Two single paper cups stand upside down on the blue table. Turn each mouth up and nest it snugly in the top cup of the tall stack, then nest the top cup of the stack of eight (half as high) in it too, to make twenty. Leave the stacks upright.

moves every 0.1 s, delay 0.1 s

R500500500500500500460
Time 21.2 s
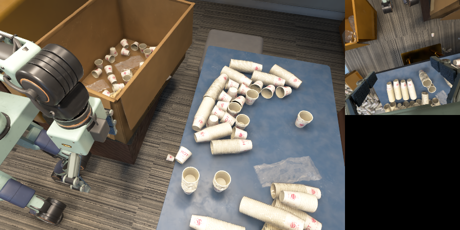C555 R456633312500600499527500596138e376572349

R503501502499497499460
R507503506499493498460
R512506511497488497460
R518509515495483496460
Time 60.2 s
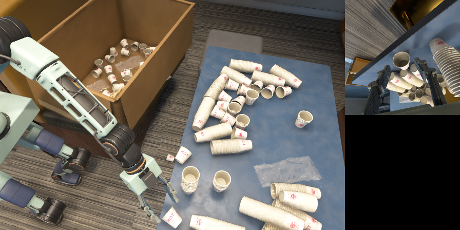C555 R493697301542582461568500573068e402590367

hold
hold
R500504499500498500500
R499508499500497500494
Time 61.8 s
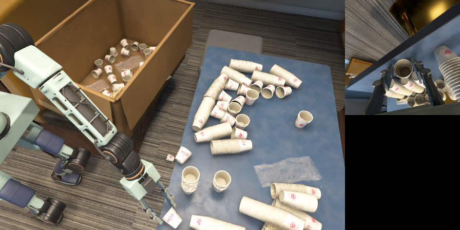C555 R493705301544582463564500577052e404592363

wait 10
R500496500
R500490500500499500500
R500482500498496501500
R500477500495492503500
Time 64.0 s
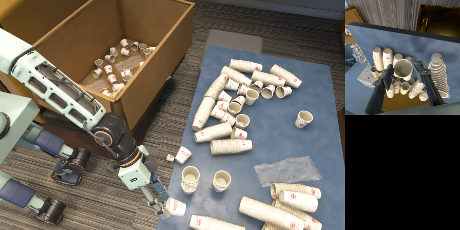C555 R494680299546579460496547588052e392581361

R502480499480469514500
R503480501480469515500
R504481504479470515500
R505482506479470515500
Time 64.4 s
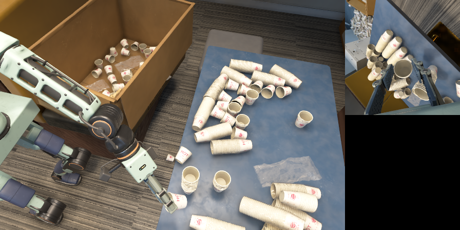C555 R495671299547578458448563558052e388578357

R505483508479470516500
R505484508479470516500
R506486510479470515500
R505488510479470516500
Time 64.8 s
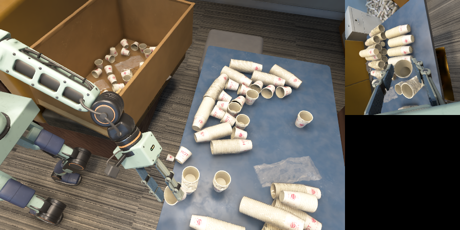C555 R497663302548575456418556506052e385576356

R505491510479471516500
R505492510479472516500
R505494510480473516500
R505496509482475514500
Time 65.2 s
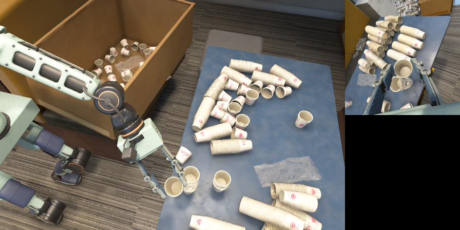C555 R499659307550573454416528454052e384575356

R504497508486481511500
R503498506490487507500
R501499503495494503500
R500500501499498501500
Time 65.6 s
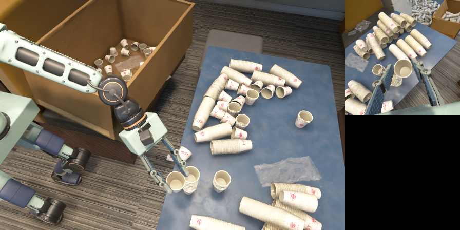C555 R501657310551572453430502428052e384575355

R500500500
R500500499500500500500
R501501501
R505501505
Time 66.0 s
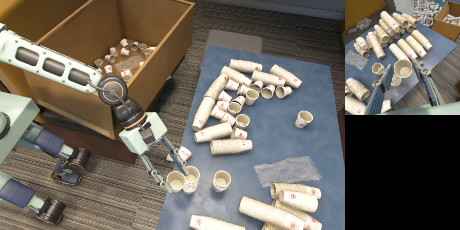C555 R501657310551572453432500427052e384575355

R511501510
R519503518
R524505524
R521511521
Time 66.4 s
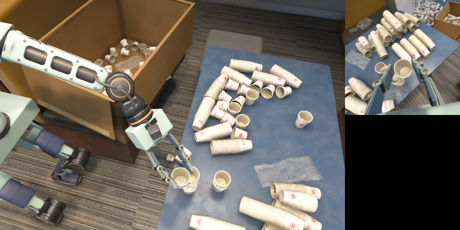C555 R506658314551572453432500427052e388578356

R515516514
R508522507
R503524502
R500522500
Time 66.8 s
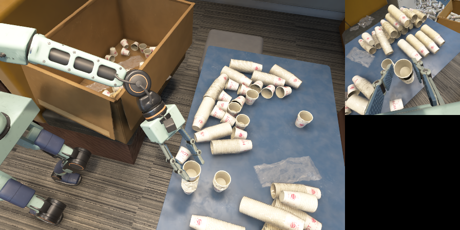C555 R513665321551572452432500427052e395583359

R500517500
R499512500
R500507499500500500514
hold
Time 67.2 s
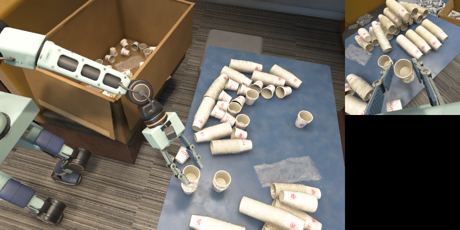C555 R513672321551572453432500427052e397585360

hold
hold
hold
hold
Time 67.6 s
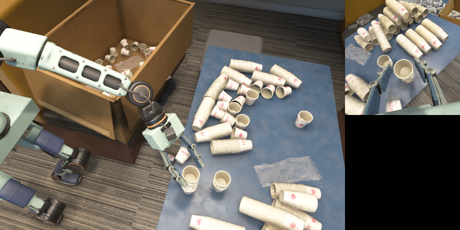C555 R513673321551572453432500427066e397586360

R500495500
R501489500500499501500
R506483501501496502500
R515482501502493503500
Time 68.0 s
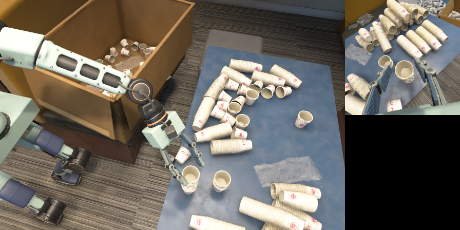C555 R514670321551572453433500426066e397585359

R529489503503489505500
R541500505504487506500
R542511504504487505500
R536518503503489504500
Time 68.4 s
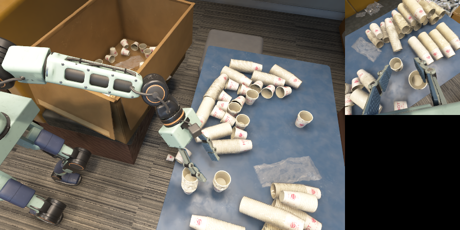C555 R527667322551579466445499416066e403593351

R528524503502492502500
R521529502501494501500
R514523501501496500500
R509515501501498500500
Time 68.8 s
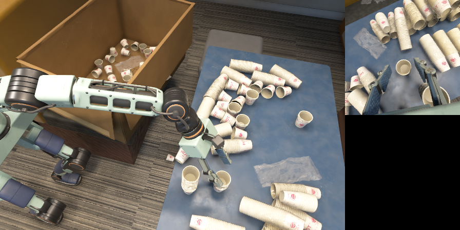C555 R537678322551582474455500411066e413612347

R505506501500499500500
hold
hold
hold
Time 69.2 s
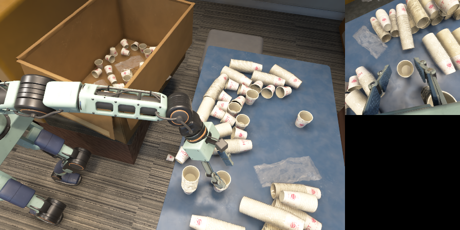C555 R539681323551582475456500410066e416617347

R500504499
R500509498500500500496
R501513497
R501513497
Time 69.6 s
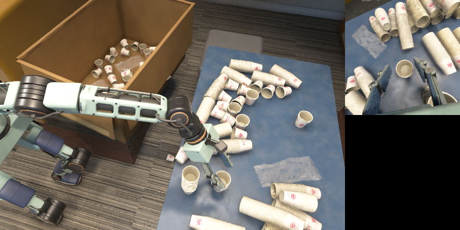C555 R539683322551582475456500410063e416618347

R500510498
R500506499
R500502500
hold
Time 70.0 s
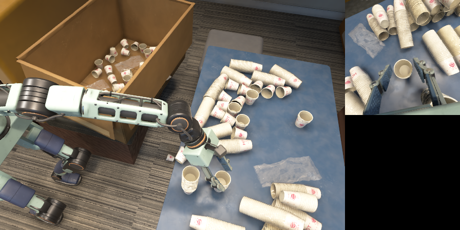C555 R539687321551582475456500410062e416619347

hold
R500500500500500500490
hold
hold
hold
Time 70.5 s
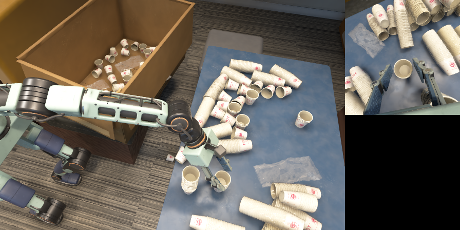C555 R539687321551582475456500410055e416619347

hold
hold
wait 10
R500498500
R500494500
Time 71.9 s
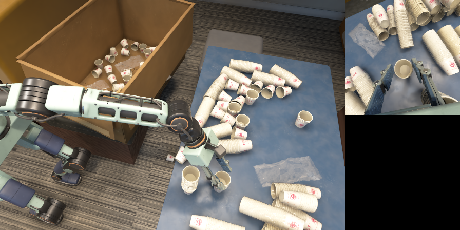C555 R539687321551582475456500410052e416619347

R500486500
R500479500
R499472501
R498466501
